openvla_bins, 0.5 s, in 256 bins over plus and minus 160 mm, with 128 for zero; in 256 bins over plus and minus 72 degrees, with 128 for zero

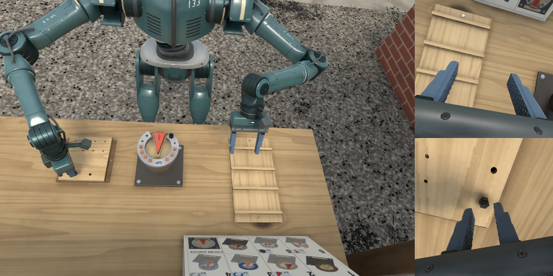R -453 103 875, -12 51 85, 50 77 -40, 29. L 118 37 840, -8 88 47, -99 -3 -12, 70. Base. Camera 913, 11 -51 -85

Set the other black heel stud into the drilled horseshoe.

127 135 141 128 127 127 66 128 128 128 128 128 128 163 128 128 128
